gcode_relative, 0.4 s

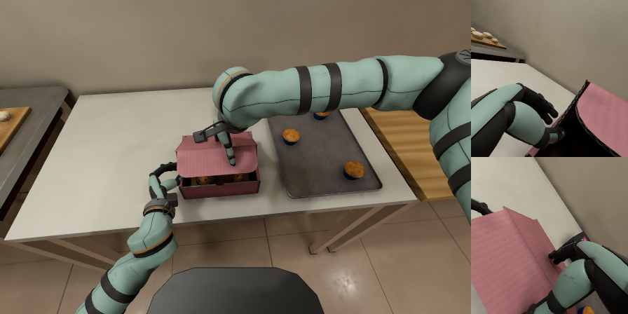R 420 24 172, -19 -6 -98, 92 34 -20, 81, tips 13 -10 103, 20 89 105, 5 89 105. L 403 150 107, 81 -49 -33, -52 -85 0, 15, tips 13 -25 104, 18 -53 105, 4 -52 104. Base. Head 0 50. Camera 103 1 573, 59 0 -81, 0 -100 0

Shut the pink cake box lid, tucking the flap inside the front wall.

T1 G91 G1 X0.2 Y0.7 Z-0.1
T2 G91 G1 X-1.9 Y14.3 Z0.6 A5.9 B1.1 C-26.2 S30.6
T2 M100 (thumb) -1.3 8.9 0.2
T2 M100 (index) 0.0 -5.8 0.2
T2 M100 (middle) -1.0 -7.5 1.2
